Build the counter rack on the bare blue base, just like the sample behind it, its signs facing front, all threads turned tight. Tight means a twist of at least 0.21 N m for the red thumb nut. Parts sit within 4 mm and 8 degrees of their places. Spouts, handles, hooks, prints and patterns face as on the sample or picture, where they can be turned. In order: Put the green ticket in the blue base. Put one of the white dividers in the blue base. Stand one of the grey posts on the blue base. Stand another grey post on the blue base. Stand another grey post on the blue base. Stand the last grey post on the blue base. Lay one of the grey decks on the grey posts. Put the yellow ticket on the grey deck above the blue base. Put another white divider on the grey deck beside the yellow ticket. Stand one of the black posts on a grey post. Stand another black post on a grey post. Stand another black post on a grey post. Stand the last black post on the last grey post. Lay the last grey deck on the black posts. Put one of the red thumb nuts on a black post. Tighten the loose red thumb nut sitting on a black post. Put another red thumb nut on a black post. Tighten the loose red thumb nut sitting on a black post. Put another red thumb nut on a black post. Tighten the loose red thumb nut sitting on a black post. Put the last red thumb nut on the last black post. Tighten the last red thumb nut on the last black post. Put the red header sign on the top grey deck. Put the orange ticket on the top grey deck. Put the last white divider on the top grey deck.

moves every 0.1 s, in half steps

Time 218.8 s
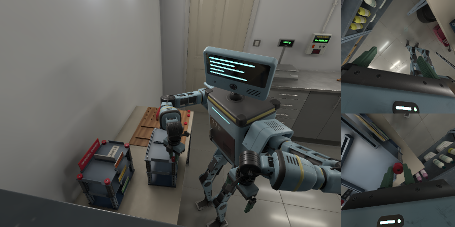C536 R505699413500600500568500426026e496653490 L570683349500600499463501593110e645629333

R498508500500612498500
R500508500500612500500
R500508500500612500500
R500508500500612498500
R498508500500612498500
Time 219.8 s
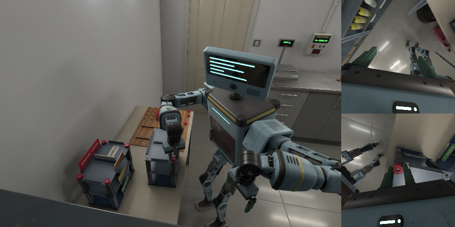C536 R505699413501600500403501477026e496653489 L570683349500600499463501593110e645629333

R498508500500612500500
R498508500500612500500
R500508500500612500500
R500508500500612500500
R498508500500612500500
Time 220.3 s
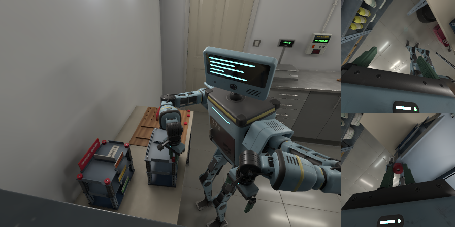C536 R505699413501600500431501573026e496652489 L570683349500600499463501593110e645629333

R498508500500612500500
R500508500500612500500
R500508500500612500500
R498508500500612500500
R498508500500612500500
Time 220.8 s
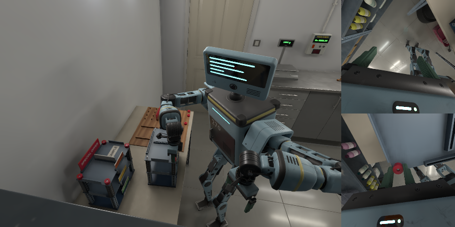C536 R505699413501600500518500598026e496651490 L570683349500600499463501593110e645629333

R500508500500608500500
R500508500500586500500
R500508500500560500500
R500508500500536500500
R500508500500520500510
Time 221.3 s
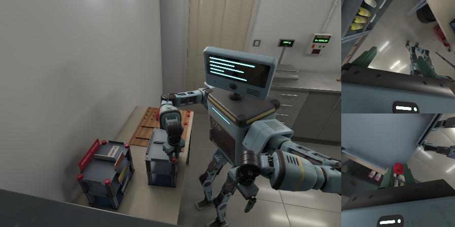C536 R505699413501600500583500556026e496651490 L570683349500600499463501593110e645629333

R498508500500510500504
hold
hold
R502496500
R502482500
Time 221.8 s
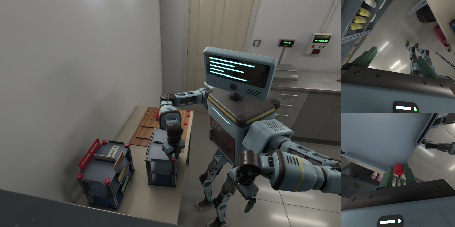C536 R505700413500600500585500552030e496651490 L570683349500600499462501593110e645630333

R500470500500496500500
R498474500500476500500
R500488500500452500500
R500498500500424500500
R500500500500400500509
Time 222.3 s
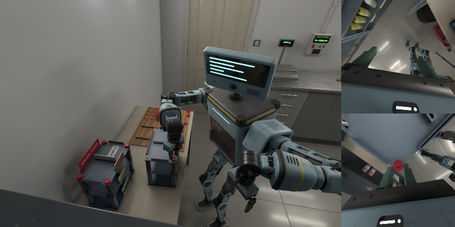C536 R505695413501600500562500578030e496649490 L570683349500600499463501593110e645629333

R500500500500392500500
R500502500500390500500
R500502500500390502500
R500500500500390502500
R500500500500388500500
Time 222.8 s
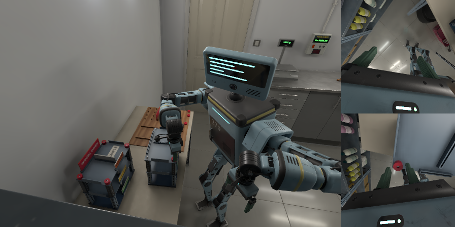C536 R505695413500600500464500593039e496650489 L570683349500600499463501593110e645629333

R500500500500388500500
R500500500500390500500
R500500500500390500500
R500502500500390500500
R500502500500390502500
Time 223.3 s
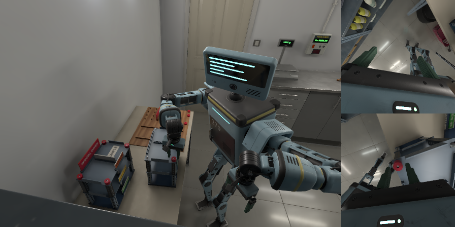C536 R505695413501600500401501515039e496651489 L570683349500600499463501593110e645629333

R500500500500390502500
R500500500500390500500
R500500500500388500500
R500500500500388500500
R500500500500390500500
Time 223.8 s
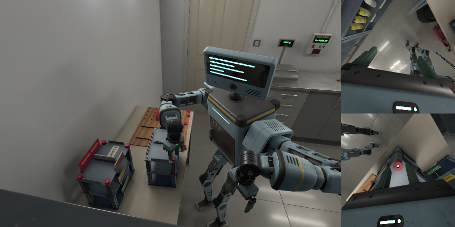C536 R505695413501600500430500429039e496651489 L570683349500600499463501593110e645629333

R500502500500390500500
R500500500500390500500
R500500500500390500500
R500500500500390502500
R500500500500390502500
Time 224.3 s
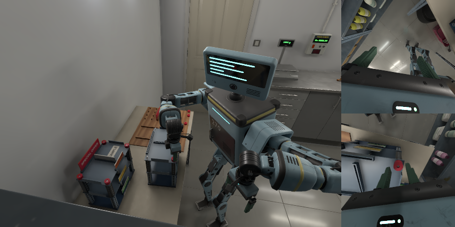C536 R505695413501600500536500407039e496652489 L570683349500600499463501593110e645630333

R500500500500388500500
R500500500500392500500
R500504500500412500500
R500508500500438500500
R500518500500468500500
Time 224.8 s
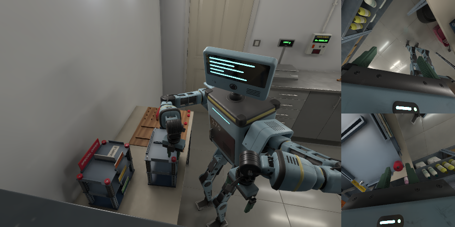C536 R505696413501600500595499467039e496653489 L570683349500600499463501593110e645629333

R500524500500490500500
R498518500
R498506500500500500461
hold
hold
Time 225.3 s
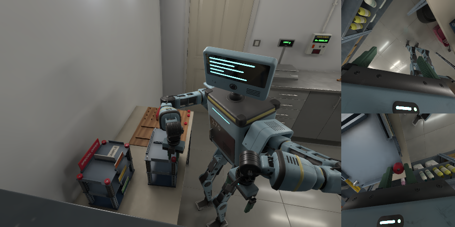C536 R505699413501600500596499472027e496655489 L570683349500600499463501593110e645629333

hold
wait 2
R500504500
R500508500500504500500
R500508500500524500500
R500508500500548500500
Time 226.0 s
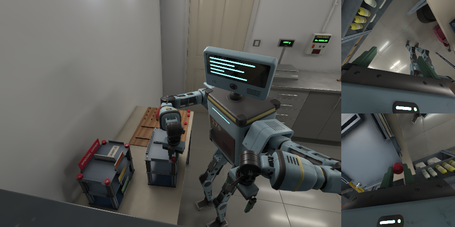C536 R505699413501600500592499460027e496655489 L570683349500600499463501593110e645629333

R500508500500576500500
R500508500500600498500
R500508500500610498500
R500508500500610498500
R500508500500610498500
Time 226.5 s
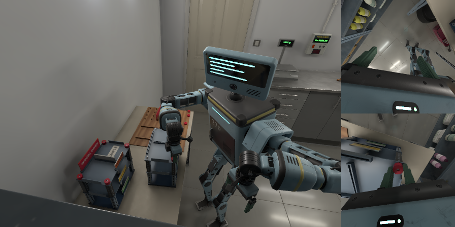C536 R505699413501600500522500403027e496655489 L570683349500600499463501593110e645629333

R500508500500612498500
R500508500500612500500
R500508500500612500500
R500508500498612500500
R498508500498612500500
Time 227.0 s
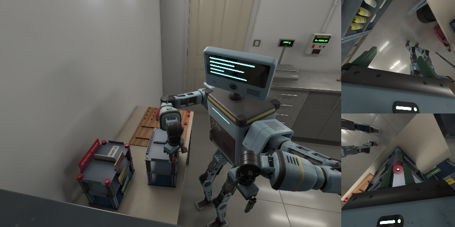C536 R505699413500600500434500425027e496654489 L570683349500600499463501593110e645629333

R498508498500612498500
R498508498500612500500
R500508500500612500500
R500508500498612500500
R498508500500610500500
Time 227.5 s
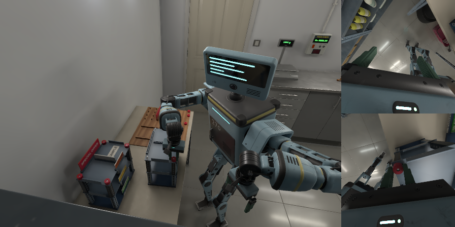C536 R505699413501600500404501529027e496654489 L570683349500600499463501593110e645629333

R498508500500610500500
R500508500500612500500
R500508500500612500500
R498508500500612500500
R498508500500612500500
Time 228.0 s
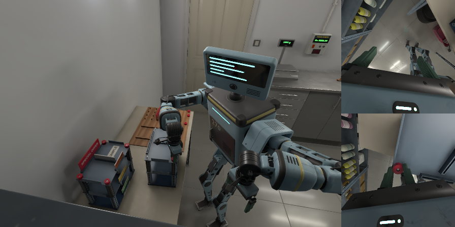C536 R505699413501600500467500594027e496654489 L570683349500600499463501593110e645629333

R498508500500612500500
R500508500500612500500
R500508500500612500500
R498508500500608500500
R498508500500586500500
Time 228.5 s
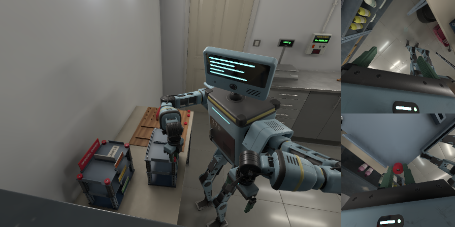C536 R505699413501600500570500572027e496654489 L570683349500600499463501593110e645629333

R498508500500560500500
R498508500500536500500
R500508500500520500510
R500508500500510500504
R498506500
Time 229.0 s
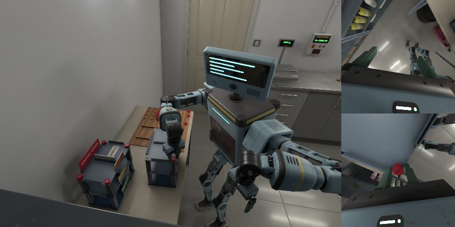C536 R505700413501600500585499552031e496655489 L570683349500600499463501593110e645630333

R498482500
R500466500500496500500
R502472500500476500500
R502488500500452500500
R500496498500426500500
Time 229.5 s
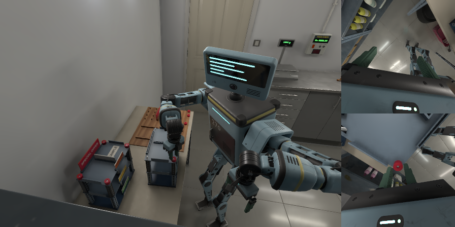C536 R505695413501600500569500572031e496652489 L570683349500600499463501593110e645629333

R500500500500404500508
R500500500500394500500
R500500500500392500500
R500500500500392500500
R500502500500392502500
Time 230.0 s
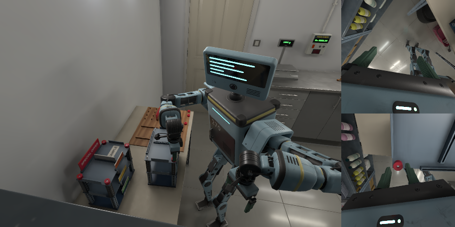C536 R505695413501600500477500597039e496652489 L570683349500600499463501593110e645629333

R500502500500392502500
R500500500500392500500
R500500500500392500500
R500500500500392500500
R500500500500392500500
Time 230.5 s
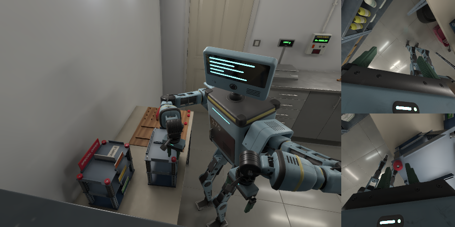C536 R505695413501600500405501531039e496652489 L570683349500600499463501593110e645629333

R500500500500392500500
R500502500500392500500
R500502500500392500500
R500500500500392500500
R500500500500392500500
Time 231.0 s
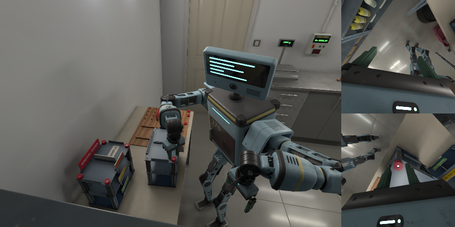C536 R505695413501600500424501435039e496653489 L570683349500600499463501593110e645629333

R500500500500392502500
R500500500500392502500
R500500500500392500500
R498502500500396500500
R498504500500414500500
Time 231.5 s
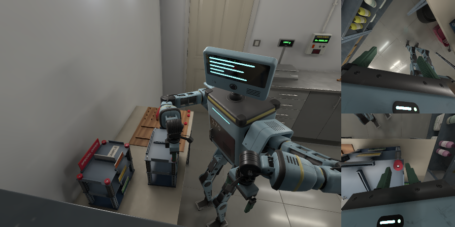C536 R505695413501600500505500400039e496653489 L570683349500600499463501593110e645629333

R500508500500438500500
R500518500500468500500
R500526500500490500500
R500520500
R500508500500500500461
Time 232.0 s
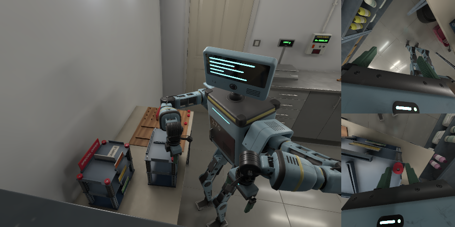C536 R505699413501600500534499406036e496655489 L570683349500600499463501593110e645630333

hold
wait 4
R500504500
R500506500500504500500
R500508500500522500500
R500508500500542500500
